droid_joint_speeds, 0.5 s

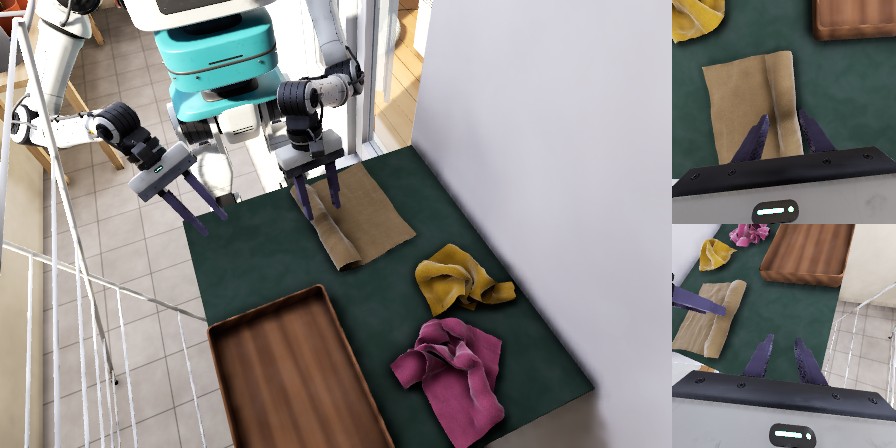R joints 19 43 -31 125 41 -72 42, 477 -147 83, 53 37 -77, 20 -93 -31, 40. L joints 37 4 -35 95 16 -111 44, 518 86 60, 26 3 -96, 11 -99 0, 56. Torso joints 376. Base. Camera 1050 -75 784, -54 19 -82, 38 92 -3

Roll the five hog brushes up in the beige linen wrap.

[-0.09, 0.08, 0.04, 0.08, -0.04, 0.03, 0.02, 0.69, -0.20, 0.38, 0.26, 0.32, 0.19, 0.03, -0.22, 0.65, 0.000, 0.000, 0.000, 0.000]
